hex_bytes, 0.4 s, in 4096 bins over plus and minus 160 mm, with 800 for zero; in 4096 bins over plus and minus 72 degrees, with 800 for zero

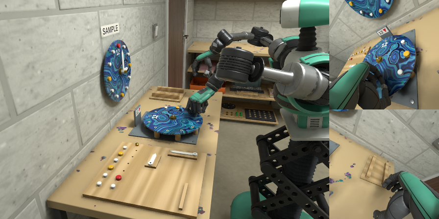R 198 373 1254, 1 100 0, -87 1 50, 60, tips 15 9 124, 21 84 126, 4 85 125, -12 85 121, -28 87 109. L 141 483 982, -4 100 -6, 93 6 36, 3, tips 18 -34 106, 18 -58 108, 7 -45 63, -10 -43 56, -22 -42 51. Base. Camera 528, 0 42 91, 100 0 0

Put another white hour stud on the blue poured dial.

8008008008008008006008008008008008008008008008008008008008008008008097FE834800800800FFF800800800800800800800800800800800800800800800800800800
